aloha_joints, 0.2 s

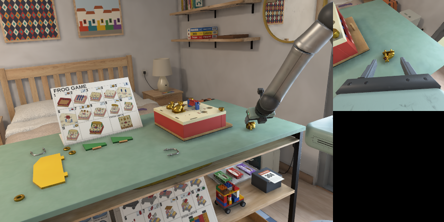R joints -102 44 -41 131 128 -30 -38, 344 264 65, 69 -36 -64, -43 -90 4, 68. Torso joints 506. Base. Camera -517 1156 502, 86 -42 -29, -46 -89 -7
[-1.786, 0.763, -0.718, 2.282, 2.241, -0.525, -0.664, 0.61, 0.506, 0.000, 0.000, 0.000]

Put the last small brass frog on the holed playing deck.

[-1.782, 0.778, -0.698, 2.272, 2.257, -0.531, -0.650, 0.61, 0.506, 0.000, 0.000, 0.000]
